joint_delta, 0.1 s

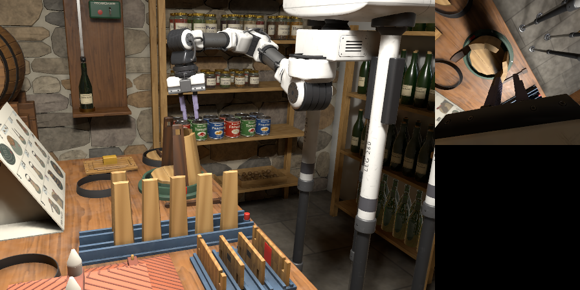R joints 93 109 -77 123 -61 94 144, 552 -161 242, -11 6 -99, -93 35 13, 24. Torso joints 665. Base. Camera 893 978 502, -34 -90 -29, -94 35 2

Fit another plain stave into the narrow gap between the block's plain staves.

R421502541455513540371508 B500500500
